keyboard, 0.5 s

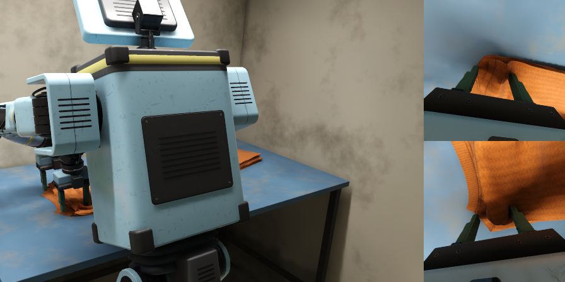R -397 610 1280, 3 100 6, 77 -6 64, 66. L -514 611 1438, 2 100 8, 78 -7 63, 66. Base. Camera 1437, 2 27 96, 100 -8 0

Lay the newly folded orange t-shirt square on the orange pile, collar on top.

R> d2 f11 w2 i1 l2 L> d3 f11 w2 i2 l2 x3
